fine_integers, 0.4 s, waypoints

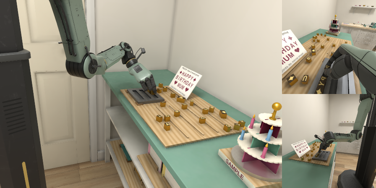R 560 -6 55, 44 -23 -87, -40 -91 4, 3, tips 20 40 149, 22 70 150, 8 54 76, -13 52 67. Base. Camera -246 -674 452, 68 63 -38, 70 -71 6
55951,-588,5459,28453,-5846,7465,261,2011,4016,14897,2171,6997,15024,822,5375,7624,-1338,5164,6747,0,0,0

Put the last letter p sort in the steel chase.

56016,-560,5044,28519,-6480,7407,0,2228,5115,14595,2326,5951,14696,820,5374,7609,-1333,5083,6799,7,0,2
